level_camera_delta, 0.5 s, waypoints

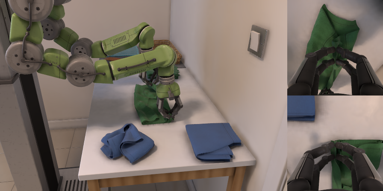R 103 528 868, 11 99 1, -99 11 -11, 0, tips 18 -9 144, 18 7 143, -18 8 143, -18 -8 143. L 29 494 1118, 11 99 0, 90 -10 42, 0, tips 18 9 144, 18 -6 142, -18 -6 143, -18 9 143. Base. Camera 1336, -1 45 89, 100 1 0

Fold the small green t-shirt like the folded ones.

R498504500500500500500t500523487i500469480m500468479r500532479 L486520498499486499500t500477487i500530481m500531480r500468480 B500500500
